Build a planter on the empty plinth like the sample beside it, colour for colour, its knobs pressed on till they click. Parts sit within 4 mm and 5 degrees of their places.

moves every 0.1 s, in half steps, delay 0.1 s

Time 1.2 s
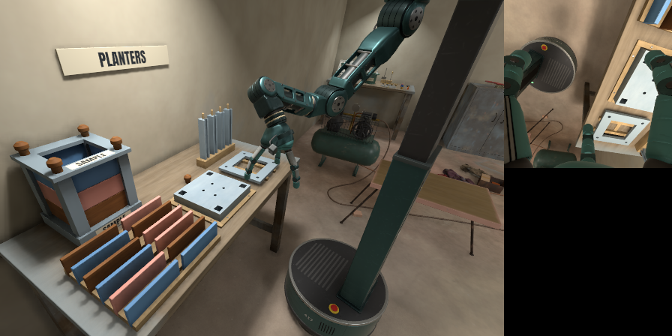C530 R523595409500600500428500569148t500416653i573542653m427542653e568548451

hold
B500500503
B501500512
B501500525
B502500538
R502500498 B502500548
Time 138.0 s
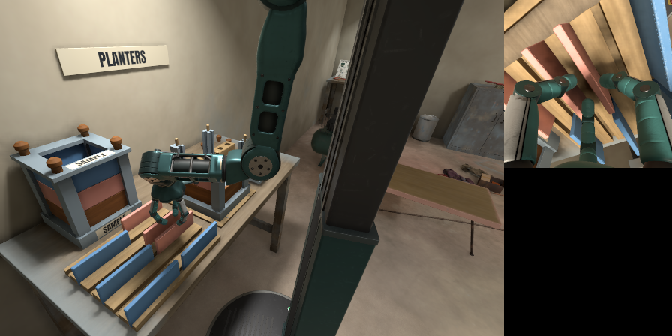C530 R445634397500600500501500400035t500475653i523513653m478513652e510565376

hold
R500516500
R500532500
R502534499
R503530498
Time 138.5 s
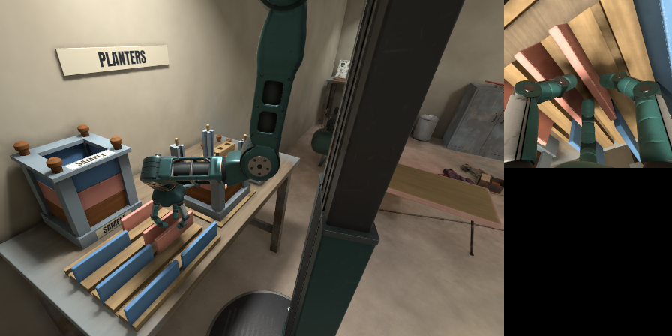C530 R445639397500600500501500400035t500475653i523513653m478513652e509565376

R505520497
R507510496
hold
hold
hold
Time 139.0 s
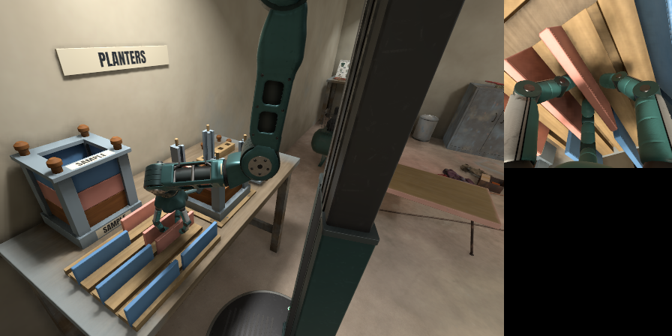C530 R446642396500600500501500400035t500475653i523513653m478513652e509565376

Rt500502500i491495501m502499500
Ri489493499
Ri488493497
Ri486492495
Ri486492494
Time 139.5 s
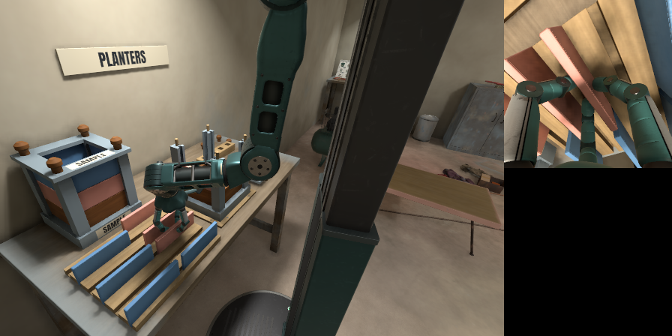C530 R446642396500600500501500400025t500476653i513507652m479512652e509565376

Ri486492493
Rt500501499i485491492m502499500
Rt500502499
Rm503498500
Rt500504498m504498499
Rt500505498m505497498
hold
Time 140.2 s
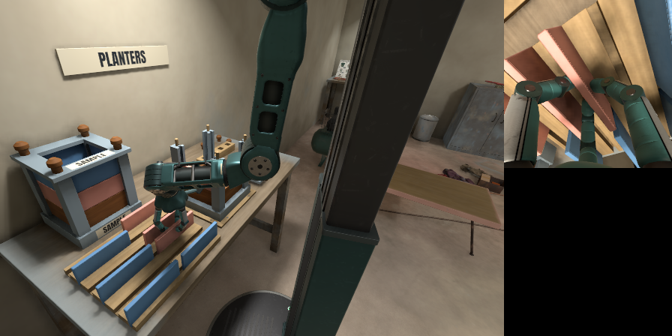C530 R446642396500600500501500400024t500476653i510506652m479512653e509565376

R500496500
R500478500
R501458502500502500500
R498432508501510495500
R496412516504518486500
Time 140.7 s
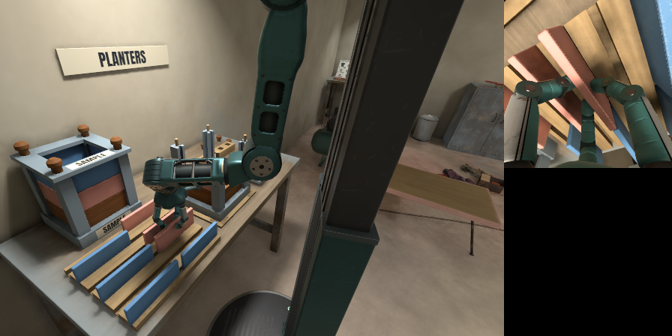C530 R446638396500600500500500400023t500476652i510506652m479512653e510565376

R494396529502524483500
R498388543500524484500
R504388554499516491500
R513392562499506498500
R528402572498500504500
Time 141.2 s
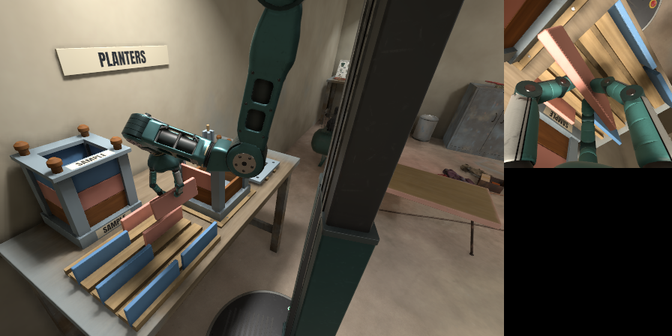C530 R446610406511599500483502402023t500476652i510506652m479512653e501564378

R539412579497498506500
R552428585496498505500
R560442590497498502500
R570450591499494503500
R577456587503490505500
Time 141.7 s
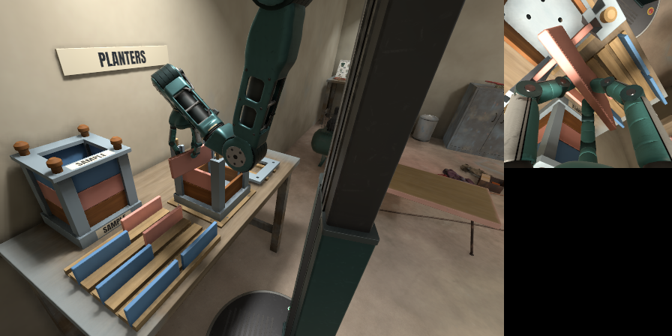C530 R458588427506600496483497401023t500476652i510506652m479512653e500564384

R582462580505488509500
R583468570505484509500
R580480548506482506500
R570492524505486501500
R554498501502492499500
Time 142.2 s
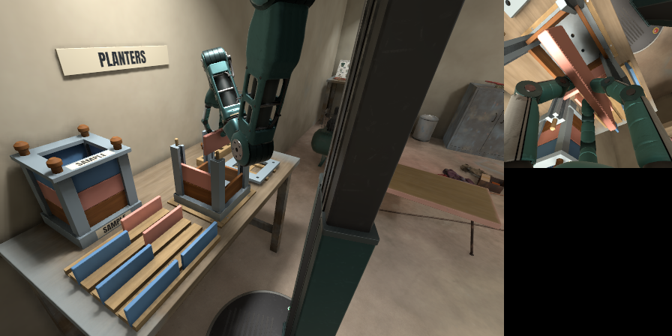C530 R480578448500600499496499400023t500476652i510506652m479512653e505564388

R537500488
R518500487
R506500494
hold
hold
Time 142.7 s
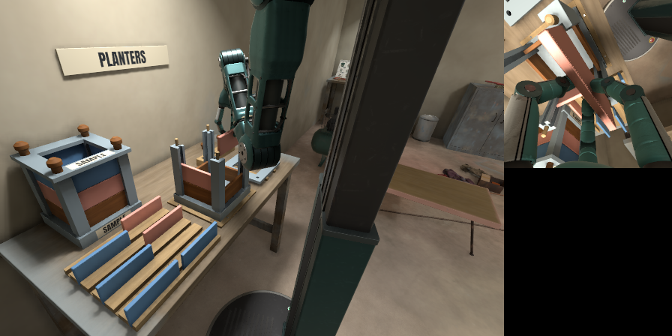C530 R488578446500600500500500400023t500476652i510506652m479512653e509565384

hold
R499502503497498499500
R500504504496496500500
R500506504496498500500
R501510502
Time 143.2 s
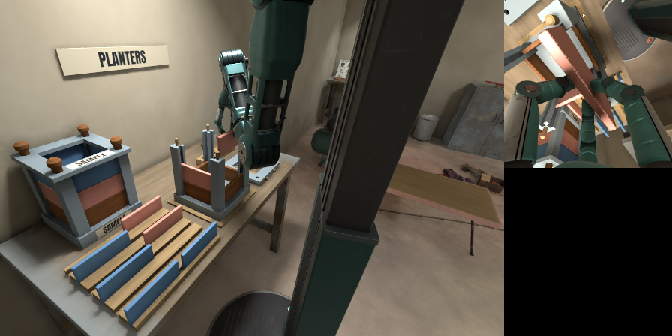C530 R488579447500600498501498400023t500476652i510506652m479512653e508564385

R500512500
R500510500
R500510500
R499508498
R499504498
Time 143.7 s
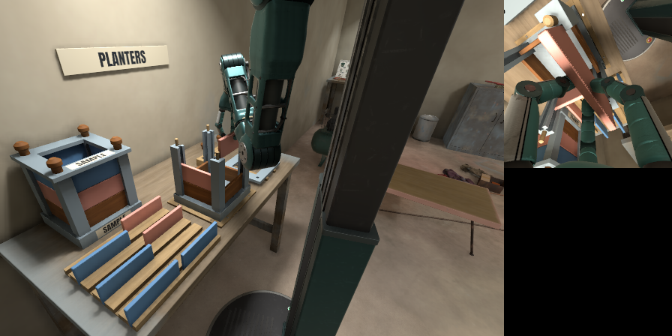C530 R489582447500600497502497400023t500476652i510506652m479512653e509565384

hold
hold
R500516500
R500536500
R500552500
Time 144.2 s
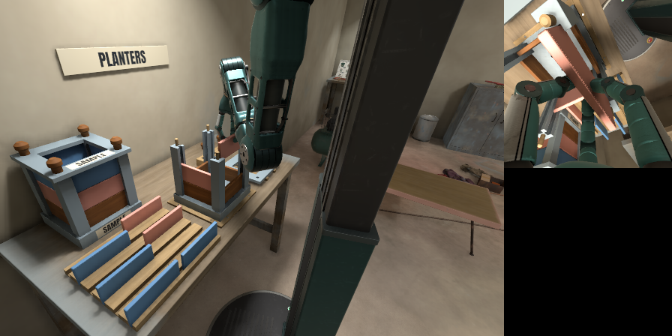C530 R488585447500600497501497400023t500476652i510506652m479512653e510565383

R500564500
R500572500
R500574500
R500572500
R500566500
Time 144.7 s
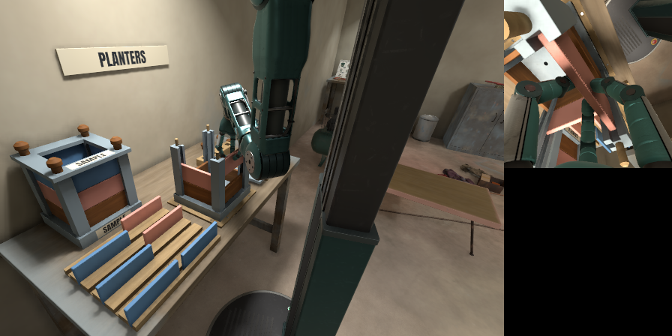C530 R488604447500600496501496400023t500476652i510506652m479512653e513565375

R500552500
R500536500
R500524500
R500516500
R500508500
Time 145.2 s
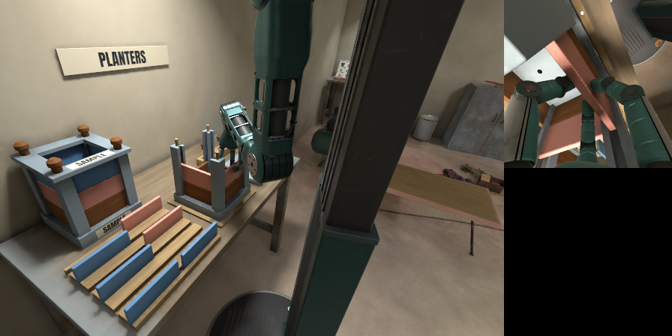C530 R488615447500600497501497400023t500476652i510506652m479512653e514565372

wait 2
R500504500t500500501i492496496m500500499
Rt500499500i499500500m500500501
R496504500i501500500m499500500
R492500502t500498499i501501500m499501500
R493482504t500498500i501501500m498501500
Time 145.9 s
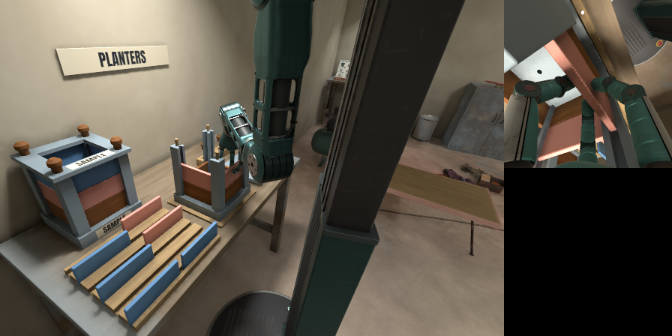C530 R488616447500600497501497400026t500475652i512507653m479512653e515565371

R495464503500498500500t500497500i501501499m497502500
R482448501501492502500t500499500m499501500
R462442499501484502500t500501500
R431448490502466499500t500503500i502501499m501499500
R407458476503450498500t500502500i507504500
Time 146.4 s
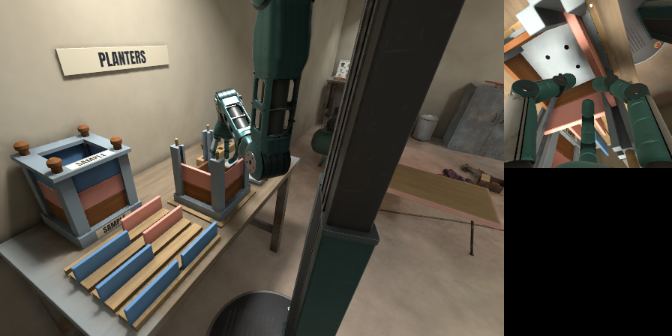C530 R481604448500600498511498401030t500474652i514508652m476514653e513565375

R399468462503444498500i508505500
R402478448505444497500
R414494430506448499500
R429510414503454501500m501500499
R439534413501460502500
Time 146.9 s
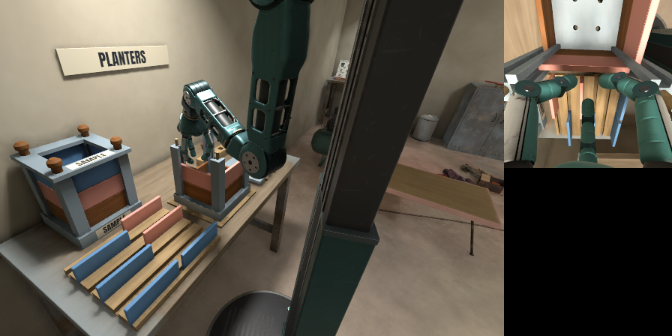C530 R456598433503600504558502419034t500475652i522513652m477513653e511565377

R445554419498466501500
R451570424496470500500
R457580430494474501500
R460584436494476501500
R465582441495478503500
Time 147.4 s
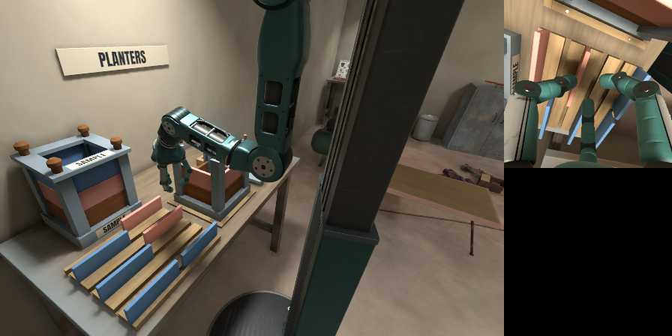C530 R442615412502600503580500440034t500475652i522513652m478513652e515565375

R472574452496482505500
R480566463497486502500
R490552478498492501500
R496540493
R500522500499500503500
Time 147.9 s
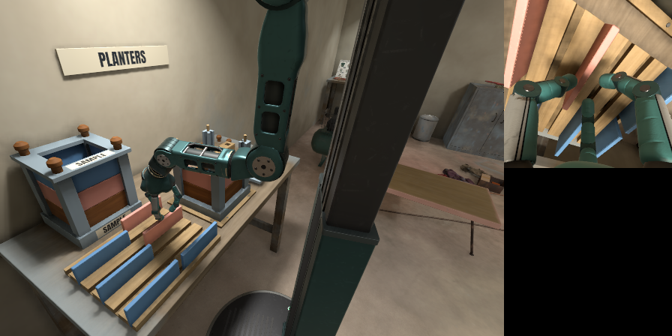C530 R436632402501600500587499451034t500475652i522513652m478513652e514565376

R500506500
hold
hold
R500516500
R500532500
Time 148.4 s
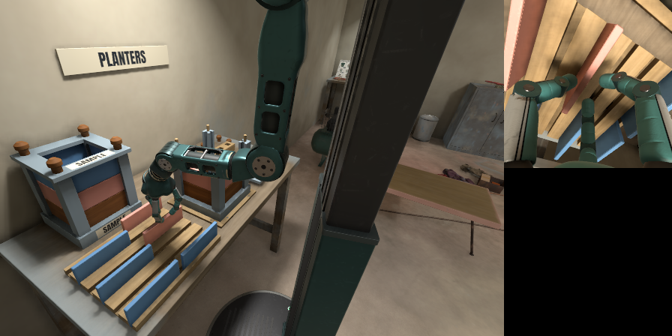C530 R436634402500600500587500451034t500475652i522513652m478513652e514565376

R498534501
R497528502
R495520503
R495510503
R497504502
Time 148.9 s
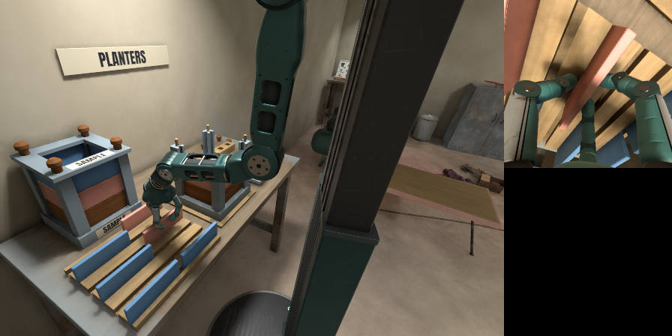C530 R435642403500600500587500451034t500475652i522513652m478513652e511565376

hold
hold
Rt500509500i498499500m501499500
Rt500513501
Rt500513500
hold
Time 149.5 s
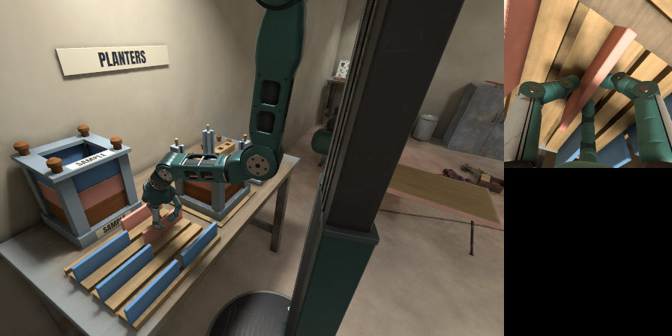C530 R434642403500600500587500451028t500482653i521512652m479512652e510565377

Rt500507499
Rt500509498m502499501
Rt500511497i498499501m503498501
Rt500513495m504498501
Rt500513493i496498500m505497499
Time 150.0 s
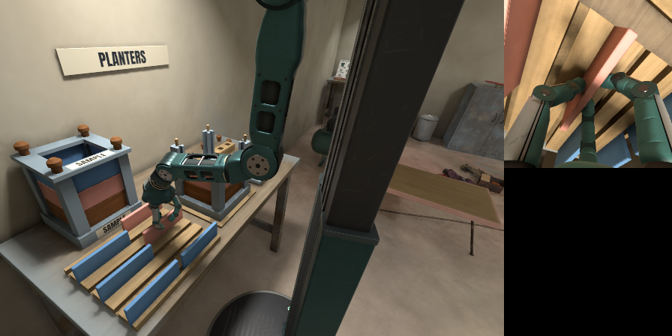C530 R434642403500600500587500451024t500488654i521512653m479512653e511565377

R501502502t500514490i495497498m506497497
hold
hold
R498480501
R498454501
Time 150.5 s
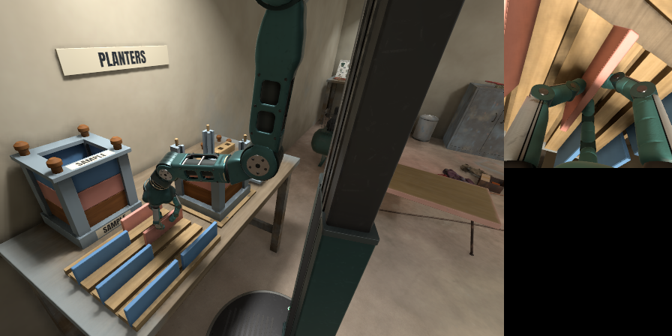C530 R435642403500600500587500451023t500489652i521512653m479512653e511565377

R504430507500508500500
R512414516501518497500
R519400528501528497500
R524392537501538497500
R529390546501544495500
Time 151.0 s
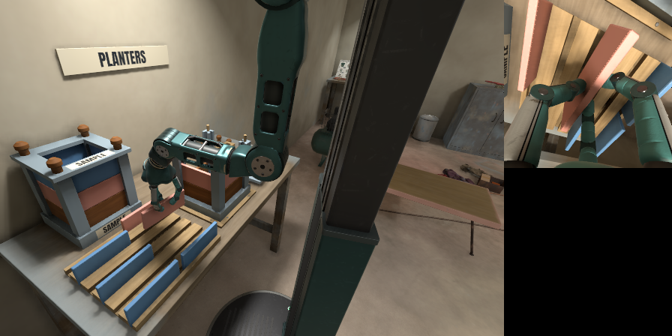C530 R437622406500600501580500441023t500489652i521512653m479512653e514565376

R533392552503544494500
R539402563501544495500
R547412572502546496500
R557428580502544496500
R564444590502544499500
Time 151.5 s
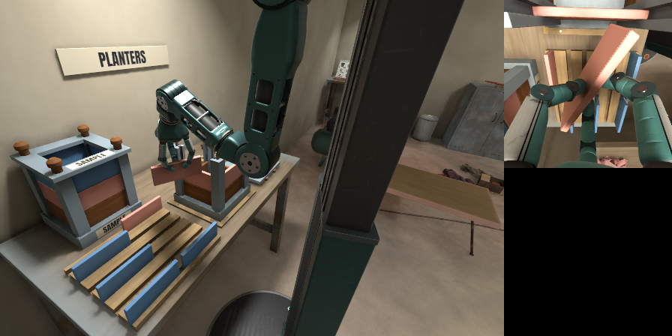C530 R447595422504600501549499413023t500489652i521512653m479512653e507565379

R572456595502548499500
R575462595501554497500
R570466598499560498500
R563472602500566500500
R552476608503568501500
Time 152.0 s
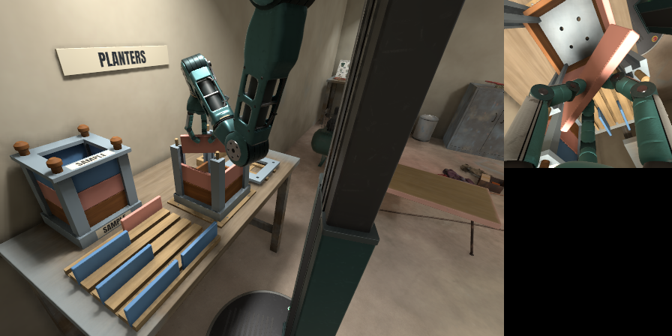C530 R466582447504600499503499400023t500489652i521512653m479512653e500563390

R542480607504564502500
R536486593504550502500
R532492574504536502500
R525496555503520501500
R521498539
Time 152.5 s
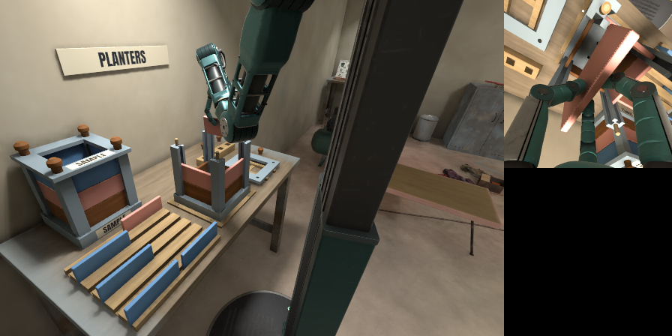C530 R477578472500600499453499412023t500489652i521512653m479512653e495557409

R511498519
R503500505
hold
hold
hold
